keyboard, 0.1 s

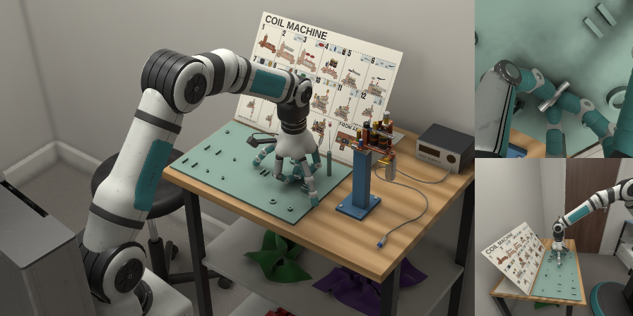R 66 1156 1480, 0 100 0, 79 0 62, 8, tips 0 -12 133, 106 -34 135, 7 9 133, -7 11 135, -108 -35 133. Base. Camera 1162, -4 59 81, 100 6 0

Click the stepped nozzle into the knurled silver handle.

> f2 s1 x8 little -1 0 -1
